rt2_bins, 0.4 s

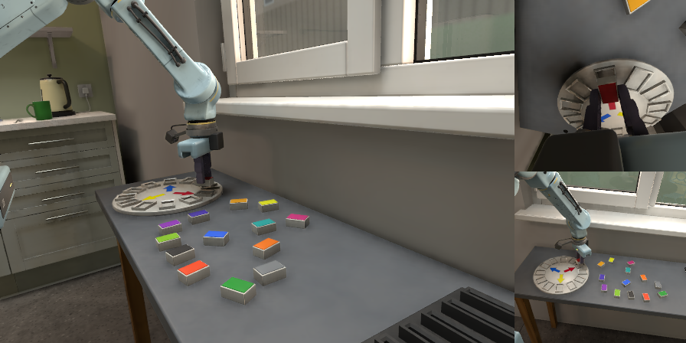R 580 -190 55, -1 0 -100, -75 -66 0, 23. Camera 299 -921 245, 48 85 -24, 86 -51 -7

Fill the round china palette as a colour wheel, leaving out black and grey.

0 128 128 124 128 128 128 186
